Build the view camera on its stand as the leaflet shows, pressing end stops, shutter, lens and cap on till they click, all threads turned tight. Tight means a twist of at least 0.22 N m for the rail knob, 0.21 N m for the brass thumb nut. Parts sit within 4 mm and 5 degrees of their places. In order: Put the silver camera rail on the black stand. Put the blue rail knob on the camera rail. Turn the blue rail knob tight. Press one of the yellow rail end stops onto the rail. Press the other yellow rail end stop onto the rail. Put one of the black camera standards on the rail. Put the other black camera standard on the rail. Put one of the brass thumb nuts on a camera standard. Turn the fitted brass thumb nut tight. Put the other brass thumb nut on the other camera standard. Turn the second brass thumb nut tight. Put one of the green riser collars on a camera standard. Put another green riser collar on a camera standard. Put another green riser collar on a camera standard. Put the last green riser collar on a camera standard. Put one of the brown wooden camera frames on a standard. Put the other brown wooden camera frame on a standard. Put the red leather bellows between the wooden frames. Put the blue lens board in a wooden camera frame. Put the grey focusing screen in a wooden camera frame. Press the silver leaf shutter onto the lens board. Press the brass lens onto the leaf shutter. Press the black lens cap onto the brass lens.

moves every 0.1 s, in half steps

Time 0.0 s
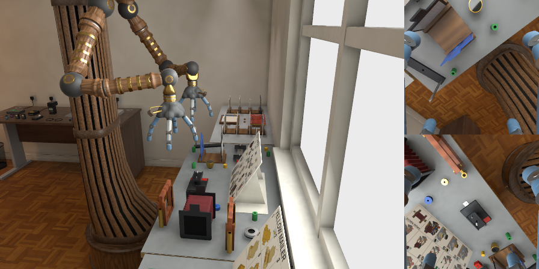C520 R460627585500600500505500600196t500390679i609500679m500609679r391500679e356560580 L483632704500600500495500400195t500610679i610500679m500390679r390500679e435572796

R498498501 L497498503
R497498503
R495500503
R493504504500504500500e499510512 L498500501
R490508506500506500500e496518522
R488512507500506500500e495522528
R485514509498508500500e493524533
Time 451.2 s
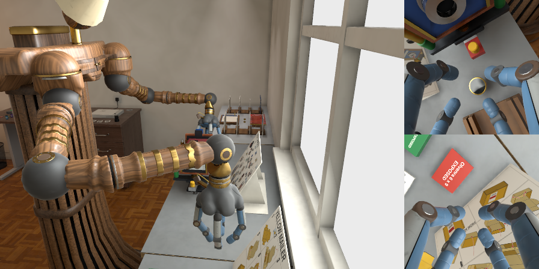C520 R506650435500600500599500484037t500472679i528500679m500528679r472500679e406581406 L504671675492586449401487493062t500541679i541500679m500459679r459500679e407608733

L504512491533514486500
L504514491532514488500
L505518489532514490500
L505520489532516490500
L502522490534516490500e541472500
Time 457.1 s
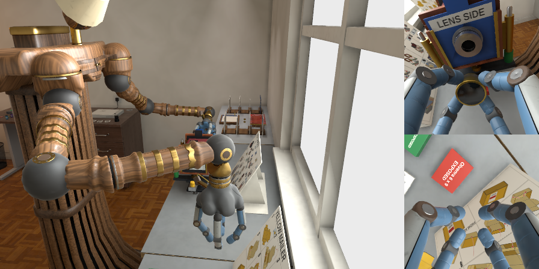C520 R506650435500600500599500484037t500472679i528500679m500528679r472500679e405581406 L498666671486535407413452495040t500529679i530500679m500469679r470500678e405624725

L489484493468496519500e511526480
L490486491468498519500e512528476
L490488489470498519500e512528478
L491490487473498518500m500540474r536501477e510528478
L492494483478500513500e507524479
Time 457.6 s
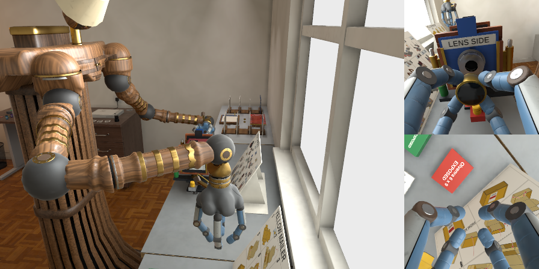C520 R506650435500600500599500484037t500472679i528500679m500528679r472500679e405581406 L496662668485505401422438508040t500529679i530500679m500469679r470500678e406631719

L491496477483500508500e506520483
L492496467490500506500
L491498463
L492498473
hold
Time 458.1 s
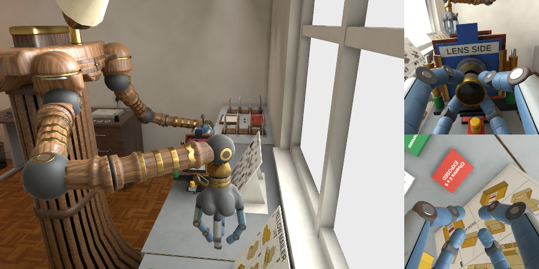C520 R506650435500600500599500484037t500472679i528500679m500528679r472500679e405581406 L494661661485499401424436512040t500529679i530500679m500469679r470500678e405636716

hold
hold
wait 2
L499498498
L497498495
L496498493
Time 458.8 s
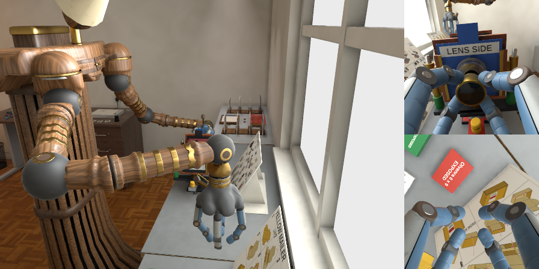C520 R506650435500600500599500484037t500472679i528500679m500528679r472500679e405581406 L494661660485499401424436512040t500529679i530500679m500469679r470500678e405636716

L496498493
L496498491
L496498491
L496498491
L496498491
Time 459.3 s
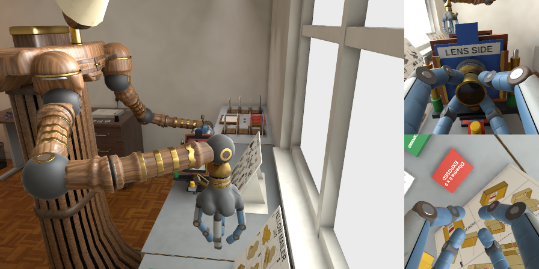C520 R506650435500600500599500484037t500472679i528500679m500528679r472500679e405581406 L494661658485499401424436512040t500529679i530500679m500469679r470500678e404637715

L496498491
L496498491
L497498489
L499498489
hold
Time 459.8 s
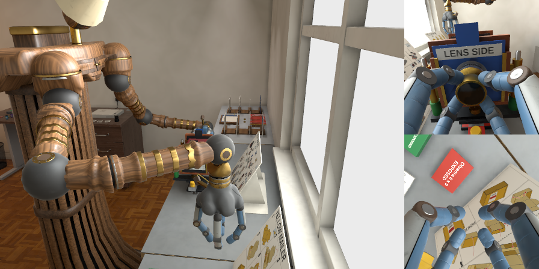C520 R506650435500600500599500484037t500472679i528500679m500528679r472500679e405581406 L494661655485499401424436512040t500529679i530500679m500469679r470500678e403638714

hold
L496498499
hold
hold
L497498497
L498498493e505496503
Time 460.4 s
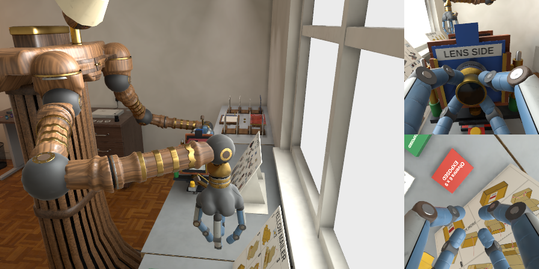C520 R506650435500600500599500484037t500472679i528500679m500528679r472500679e405581406 L493661655485499401424436512040t500529679i530500679m500469679r470500678e402638714

L496498491
L497498487
L496498484
L494498482
L495498478
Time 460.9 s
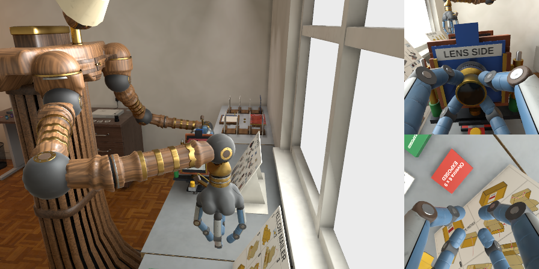C520 R506650436500600500599500484037t500472679i528500679m500528679r472500679e406581406 L493661655485499401424436512040t500529679i530500679m500469679r470500678e402638715

L494498476
Lm500539475
hold
L495498488
L496498499
L498498501
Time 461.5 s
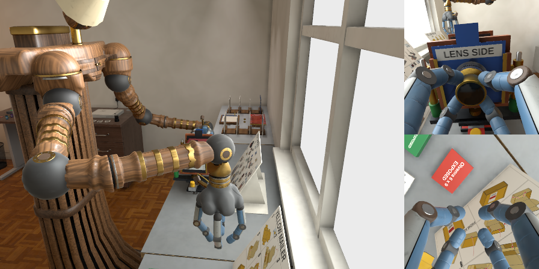C520 R506650435500600500599500484037t500472679i528500679m500528679r472500679e405581406 L493661654485499401424436512040t500528679i530499679m500469679r470499678e402638714

L498498501
hold
hold
hold
L498498501
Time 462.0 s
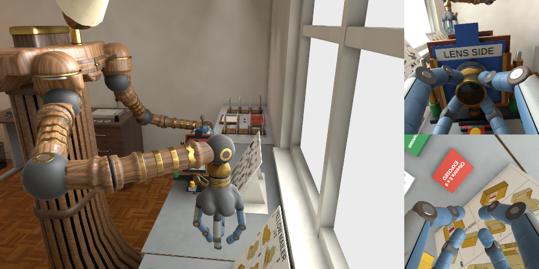C520 R506650435500600500599500484037t500472679i528500679m500528679r472500679e405581406 L493661655485499401424436512040t500528679i530499679m500469679r470499678e402638714

L497498503
hold
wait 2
Lt500485493i479500490m500521490r520500490
L498498501t500499500i499500500m500501500r501500500
Lt500501500i501500500m500499500r499500500
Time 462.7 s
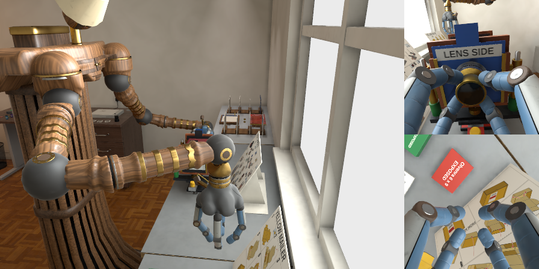C520 R506650435500600500599500484037t500472679i528500679m500528679r472500679e405581406 L493661655485499401424436512043t500530679i531499679m500467680r469499679e402638715

Lt500502500i501500500m500499500r499500500
Lt500502499i501500499m500499499r499500499
Lt500502499i502500499m500499499r498500499
Lt500508499i508501499m500493499r491501499
Lt500508500m500492499r491501500
Li505501500m500494500r494501501
L499498498m500499500r499500501
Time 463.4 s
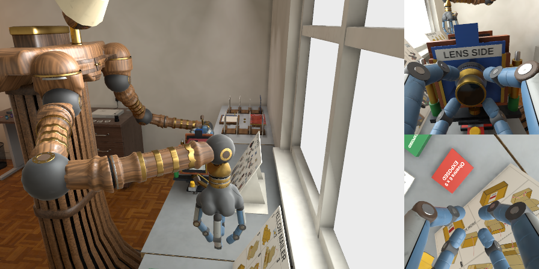C520 R506650435500600500599500484037t500472679i528500679m500528679r472500679e406581406 L493661655485499401424436512061t500539679i539500678m500459678r459500678e402638715

hold
hold
hold
L502500525
L506500549e521482514
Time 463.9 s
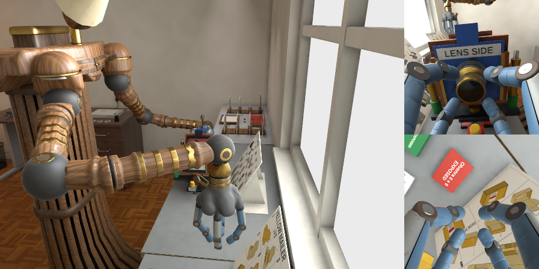C520 R506650435500600500599500484037t500472679i528500679m500528679r472500679e405581406 L494661659485499401424436512060t500540679i539500678m500460678r460500679e403637715

L508500558502500500500e525474517
L510500556506500500500t500504500i504500500m500497500r497500500e527474517
L517500548515500500500t500506500i506500500m500495500r495500500e530466520
L526500536524500502500t500505500r495500500
L541502527531500502500
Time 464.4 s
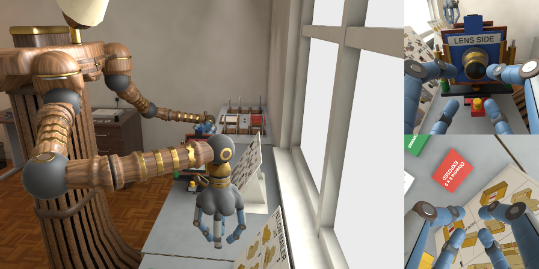C520 R506650435500600500599500484037t500472679i528500679m500528679r472500679e405581406 L499662672485512402425434503070t500545679i545500678m500456678r456500679e410629720

L554506522535498501500
L561506518537498501500
L564506514537498501500e558442517
L567508511535496501500e559444513
L568510509535494501500e558448507
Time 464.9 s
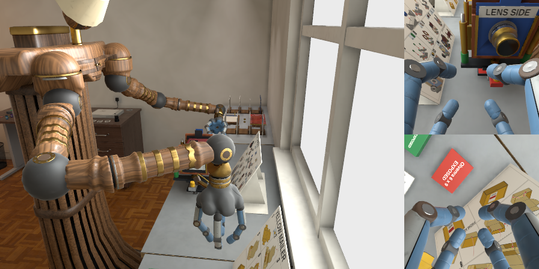C520 R506650435500600500599500484037t500472679i528500679m500528679r472500679e405581406 L518666677486543411426435481071t500545679i545500678m500455678r455500679e425614725

L569510505537494499500e560450501
L571510506537494499500e563450496
L571512504537494499500e564452492
L572514502537494499500e566454486
L572514502535494499500e567456480
